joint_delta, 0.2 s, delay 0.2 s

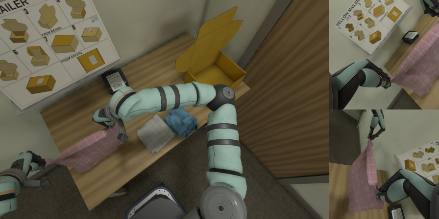R joints 79 64 -50 118 105 -84 55, 468 -112 324, 0 0 -100, 74 67 0, 0, tips 12 28 105, 16 40 105, 3 41 106. L joints 101 67 -75 123 98 -90 101, 471 120 328, 0 0 -100, -99 14 0, 0, tips 12 -36 105, 19 -44 106, 4 -36 104. Torso joints 266. Base. Camera 196 -133 897, 32 -28 -91, -60 -80 3

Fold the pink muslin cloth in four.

Rt502518494i501492496m501493496 Lt502482494i498512495m501503498 B500500500
